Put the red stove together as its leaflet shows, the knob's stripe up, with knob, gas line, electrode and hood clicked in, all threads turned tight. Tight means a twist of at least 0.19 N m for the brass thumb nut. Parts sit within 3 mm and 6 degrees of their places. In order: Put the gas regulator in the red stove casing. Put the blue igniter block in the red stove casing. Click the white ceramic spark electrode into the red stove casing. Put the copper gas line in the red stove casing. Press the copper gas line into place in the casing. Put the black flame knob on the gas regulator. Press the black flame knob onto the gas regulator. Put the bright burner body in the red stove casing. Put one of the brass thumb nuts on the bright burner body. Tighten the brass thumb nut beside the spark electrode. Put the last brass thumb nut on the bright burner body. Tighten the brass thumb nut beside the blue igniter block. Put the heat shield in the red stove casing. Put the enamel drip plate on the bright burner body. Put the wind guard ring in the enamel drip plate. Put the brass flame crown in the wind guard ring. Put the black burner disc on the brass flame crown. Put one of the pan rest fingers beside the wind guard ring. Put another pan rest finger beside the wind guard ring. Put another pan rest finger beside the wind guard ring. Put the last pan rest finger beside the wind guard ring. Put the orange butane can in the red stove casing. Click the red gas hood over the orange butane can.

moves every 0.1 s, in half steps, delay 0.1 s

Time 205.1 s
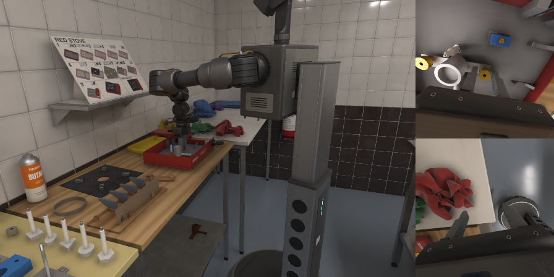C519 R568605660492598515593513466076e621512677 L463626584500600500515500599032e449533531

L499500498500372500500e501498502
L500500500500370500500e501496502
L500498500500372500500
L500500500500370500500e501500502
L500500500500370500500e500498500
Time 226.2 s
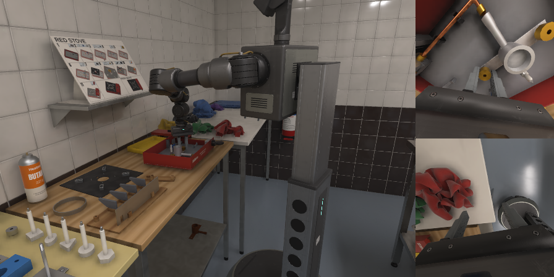C519 R568605660492598515593513466076e621512677 L463627584500600500401500488025e449530532

L499500498500620500500
L499500498500620500500
L499500498500620500500e506468513
L498500499500620500500
L498500499500618500500
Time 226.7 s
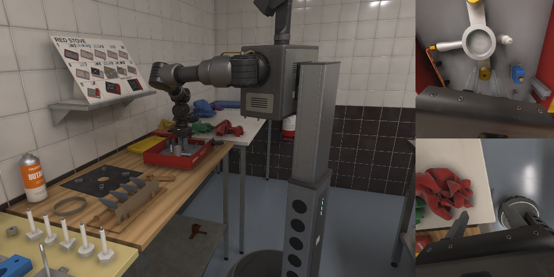C519 R568604660492598515593513466076e621512677 L463627584500600500438500578025e450524535

L498500501500620500500
L498500501501620502500
L498500501501618502500
L498500501501618502500e504488507
L498500501500620500500e498500501
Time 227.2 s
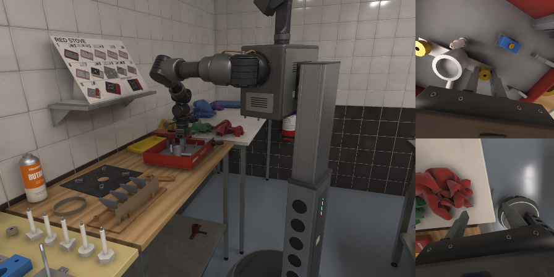C519 R568604660492598515593513466076e621512677 L463627584500600500534500594025e452519538

L498500501500620500500e498502499
L498500501500620500500e498504499
L498500501500618500500e498500501
Re498500501 L499500502500620500500e499500498
Re498500501 L499500502500622500500e500500500
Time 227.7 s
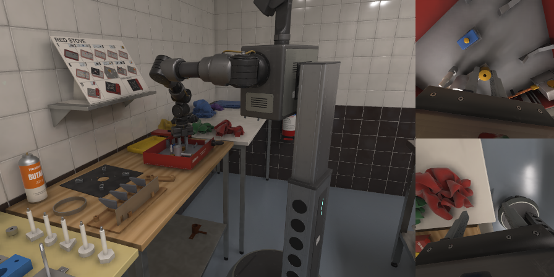C519 R568605660492598515593513466076e621512677 L463627584500600500598500520025e452519537

L499500502502620499500
L499500502502612499500e497502497
L501500502500588500500
L501500502500558500500
L500500500500542500500
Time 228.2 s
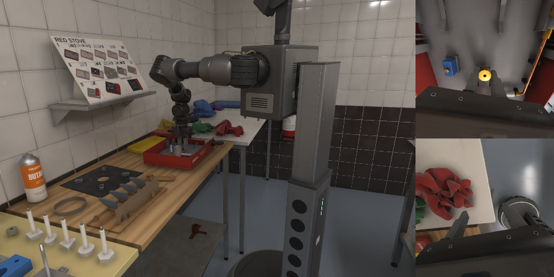C519 R568605660492598515593513466076e621512677 L463627584500600500581500442024e452519538

L500500500500536500500
L498500501500536500500e498504499
Re498502501 L498500501500536500500e494510493
L498500501500536500500
L498500501500536500500
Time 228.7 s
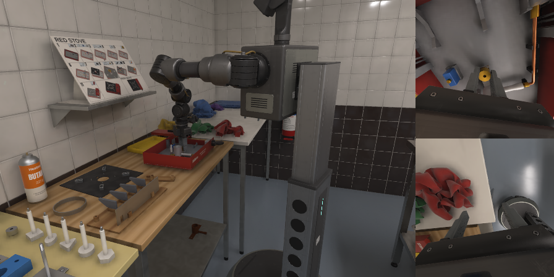C519 R568604660492598515593513466076e621512677 L463627584500600500560500420023e452519537

L498500501500528500500
L498500501500520500500
L498500501500516500500
L498500501500514500500
L500500500500494500500
